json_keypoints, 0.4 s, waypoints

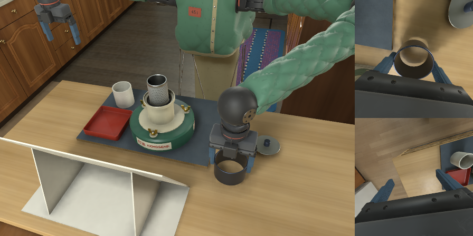R 653 -387 224, 0 0 -100, 0 100 0, 110. L 894 282 51, 0 0 -100, 0 100 0, 89. Camera 1367 335 663, -67 -29 -68, -34 94 -6
{"right": {"points": [653.1, -386.9, 344.4, 652.9, -451.8, 224.3, 652.9, -321.8, 224.4]}, "left": {"points": [894.4, 281.7, 171.4, 894.2, 336.7, 51.6, 894.4, 227.6, 51.2]}}

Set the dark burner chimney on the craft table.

{"right": {"points": [653.0, -387.2, 344.0, 652.9, -452.2, 224.0, 652.9, -322.2, 224.1]}, "left": {"points": [893.9, 282.0, 159.8, 893.7, 331.7, 39.9, 893.8, 232.6, 39.8]}}
